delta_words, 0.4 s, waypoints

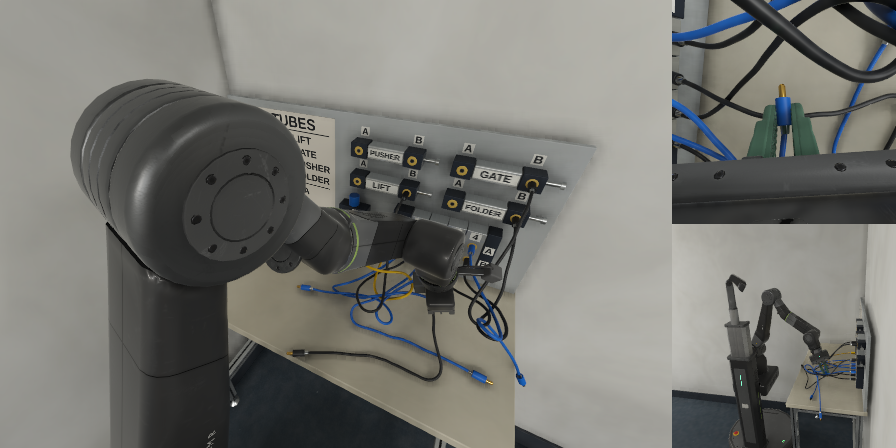R 222 505 396, 30 91 28, -10 33 -94, 13. Base. Head -63 37. Camera 1417, 0 60 80, 100 0 0

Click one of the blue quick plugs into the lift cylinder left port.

R left 53 up 91 near 6 tipnear 11 ccw 19 tipright 6 close 13 B500500500 E501500
